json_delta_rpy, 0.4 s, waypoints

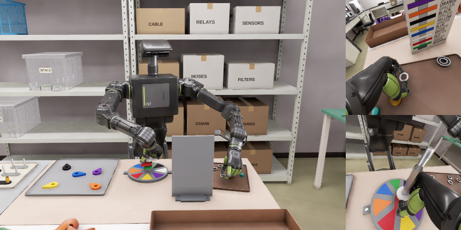R 449 -114 69, -30 -24 -93, -65 76 1, 30, tips 14 16 107, 16 76 107, 6 45 62, -10 42 56, -22 42 51. L 638 202 27, -7 -37 -93, -98 21 -1, 13, tips 17 -27 107, 18 -65 108, 6 -45 63, -10 -43 56, -22 -42 51. Base. Camera 1701 -311 642, -93 24 -26, 25 97 0

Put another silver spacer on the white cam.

{"right": {"position": {"x": 24.8, "y": 6.4, "z": 18.4}, "rotation": {"roll": -0.1, "pitch": 0.1, "yaw": -14.1}, "grip": 0.32, "thumb": {"thumb_x": 1.1, "thumb_y": -1.4, "thumb_z": 0.5}, "index": {"index_x": -0.6, "index_y": 1.6, "index_z": 0.0}, "middle": {"middle_x": 0.0, "middle_y": -1.3, "middle_z": 9.4}, "ring": {"ring_x": 0.1, "ring_y": -0.3, "ring_z": 6.0}, "little": {"little_x": 0.8, "little_y": -3.1, "little_z": 5.4}}, "left": {"position": {"x": -29.6, "y": -50.5, "z": 46.2}, "rotation": {"roll": -0.1, "pitch": 0.3, "yaw": -1.9}, "grip": 0.00, "thumb": {"thumb_x": 0.2, "thumb_y": -7.2, "thumb_z": -3.0}, "index": {"index_x": 0.8, "index_y": 9.2, "index_z": -4.0}, "middle": {"middle_x": 0.0, "middle_y": 0.0, "middle_z": -0.1}, "ring": {"ring_x": -0.1, "ring_y": -0.4, "ring_z": -0.3}, "little": {"little_x": 0.7, "little_y": 0.8, "little_z": 0.1}}, "base": {"forward": 0.0, "left": -0.1, "turn_left": 0.0}}
